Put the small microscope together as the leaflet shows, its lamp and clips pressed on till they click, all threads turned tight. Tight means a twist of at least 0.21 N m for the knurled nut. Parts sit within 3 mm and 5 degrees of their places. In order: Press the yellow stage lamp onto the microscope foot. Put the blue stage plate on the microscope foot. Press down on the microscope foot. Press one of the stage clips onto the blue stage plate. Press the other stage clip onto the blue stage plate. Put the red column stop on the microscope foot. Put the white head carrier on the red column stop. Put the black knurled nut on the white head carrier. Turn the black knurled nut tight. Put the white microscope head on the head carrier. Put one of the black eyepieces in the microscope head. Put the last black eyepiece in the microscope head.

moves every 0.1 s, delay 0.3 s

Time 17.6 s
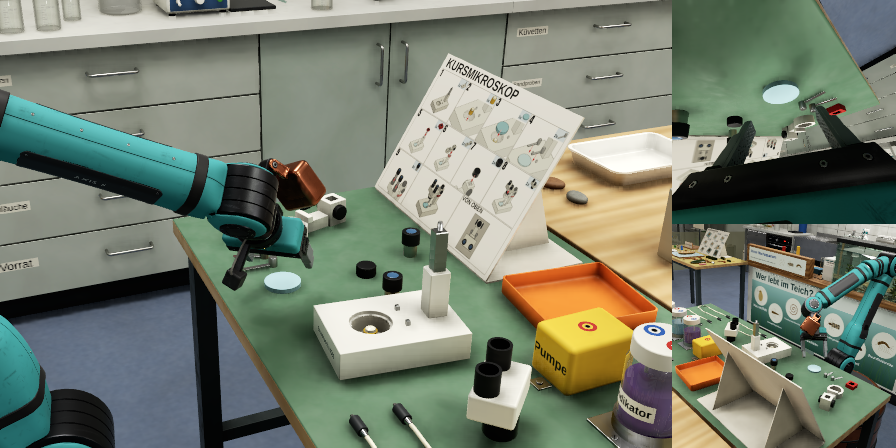C525 R479658551516572567403500522085

R501520509
R501526512
R502523511
R501518508
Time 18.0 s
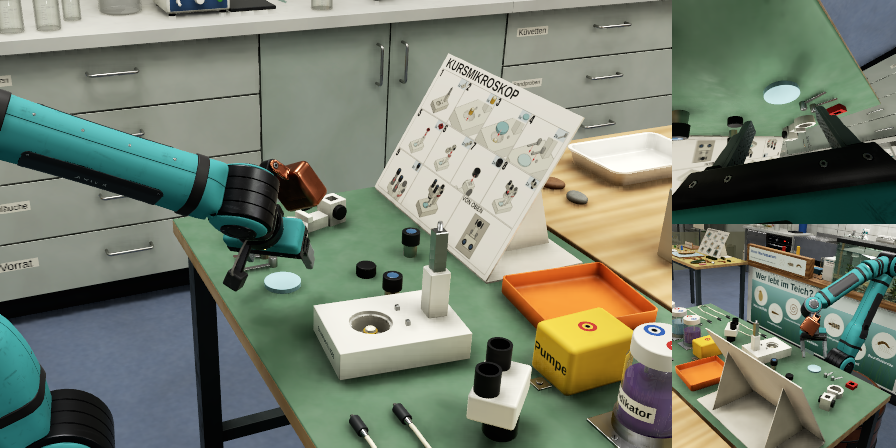C525 R479660551516572568403500522085

R501512506
R501507503
hold
hold
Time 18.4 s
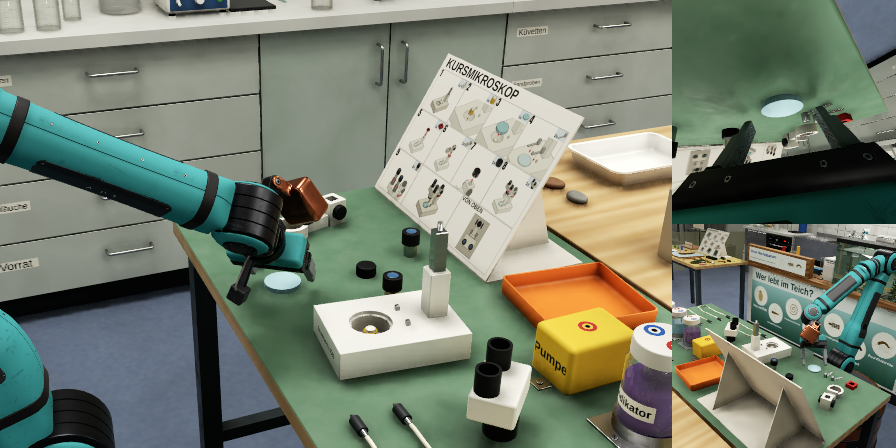C525 R480667555516572568403500522085

R499500500500500500460
R499500500500500500460
R499499500500500500460
R500499499500500500460
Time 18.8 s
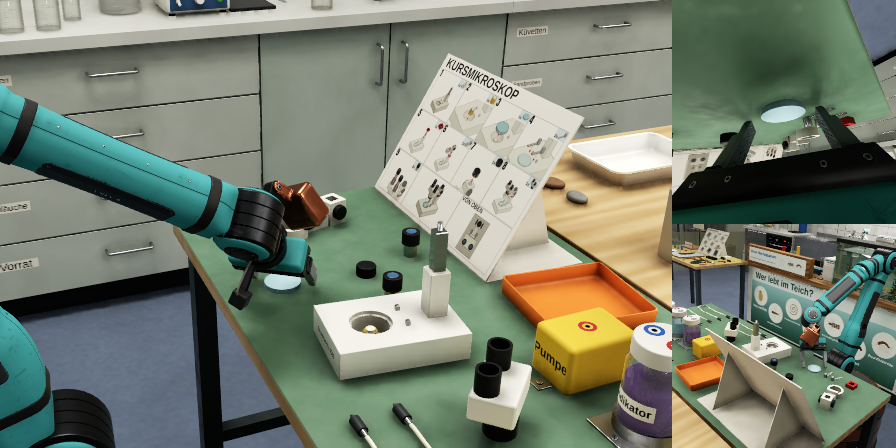C525 R480669555516572568403500522085

R500499499500500500490
R500499499500500500490
R500499499500500500490
hold
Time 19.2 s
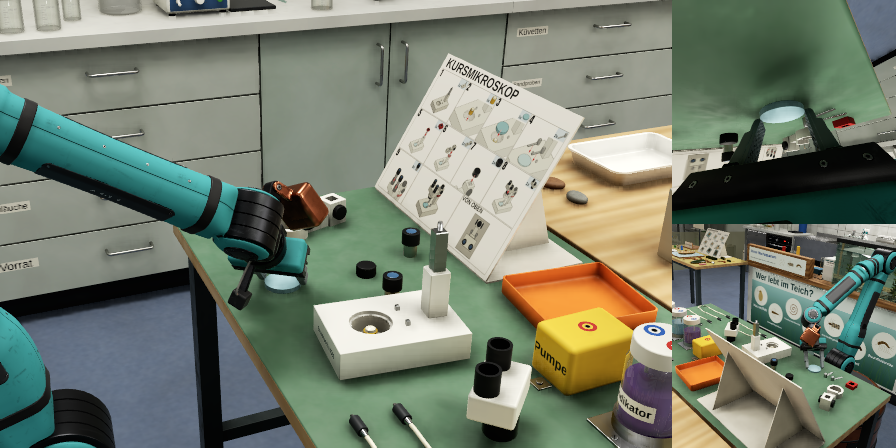C525 R480669555516572568403500522056

hold
R499499500
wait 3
R503487495500502500500
R508475489500505500500
R516465479500511500500
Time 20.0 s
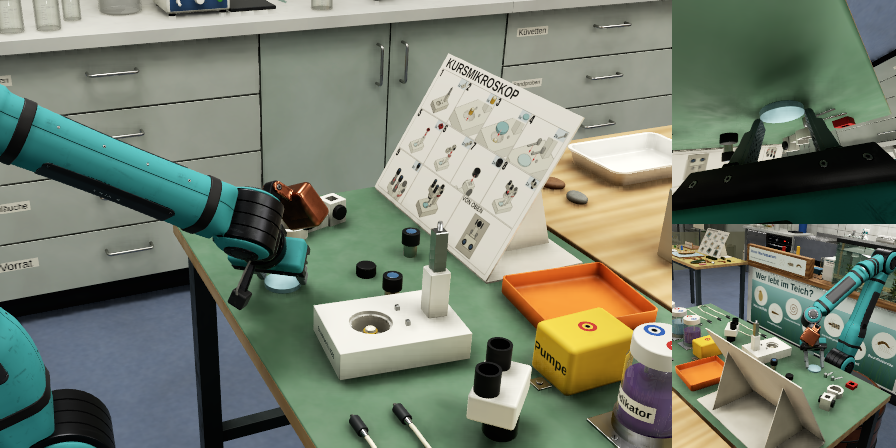C525 R480669555516572568403500522056

R523463470500517500500
R528466463500521500500
R532469459500523500500
R534474456500524500500
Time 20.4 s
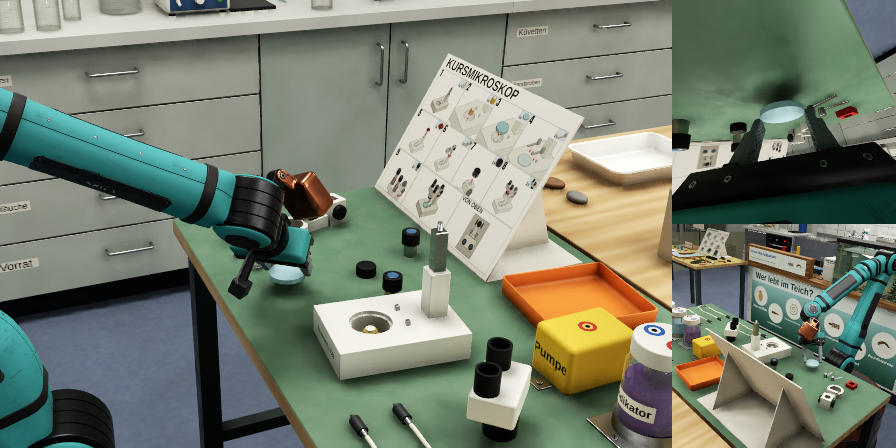C525 R484660550522572566405500531056

R535478453500525500500
R536483451499525500500
R536488450499525500500
R537493450499525500500
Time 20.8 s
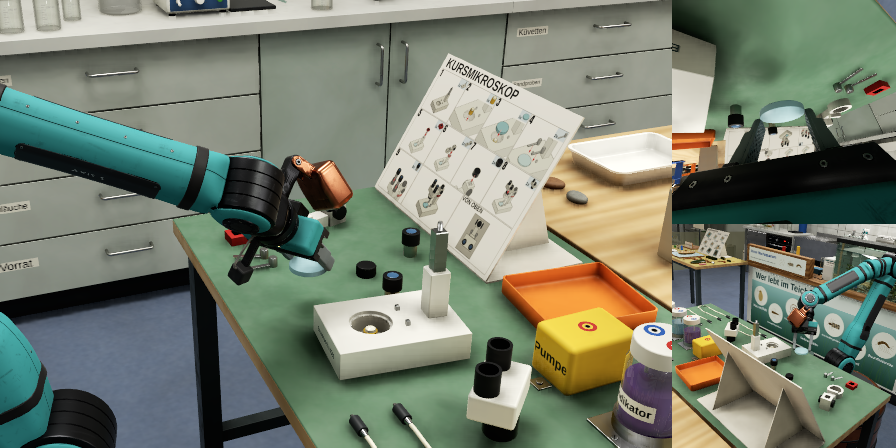C525 R494652537537572559415499553056

R537499450499525500500
R535507451499523500500
R532514454499520499500
R524518465500514499500
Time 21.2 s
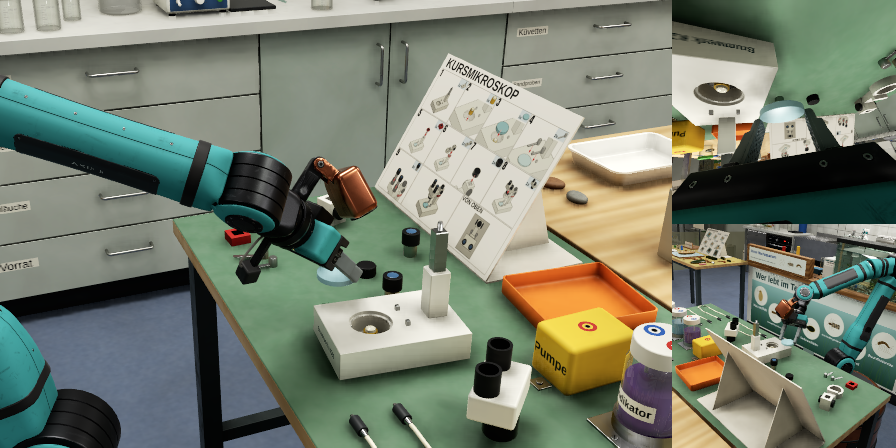C525 R504649524549572549430499571056

R515520478
R507515489500504500500
hold
hold
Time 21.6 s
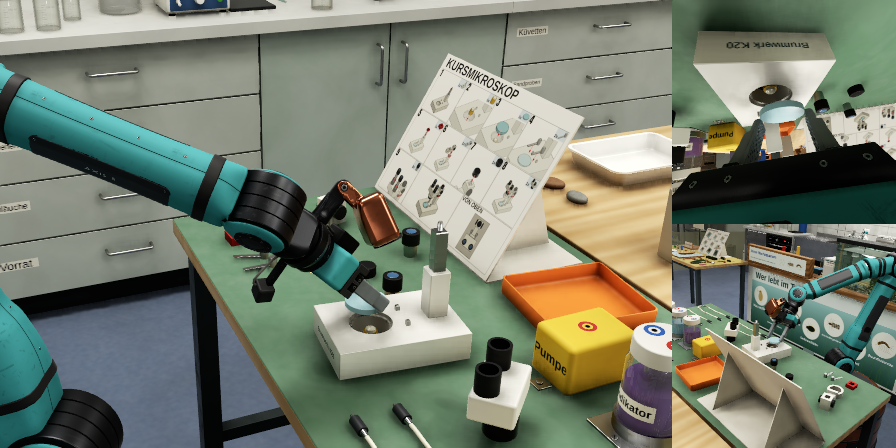C525 R514653510558572538446499584056

hold
hold
hold
R500501500500500499500
R500504500
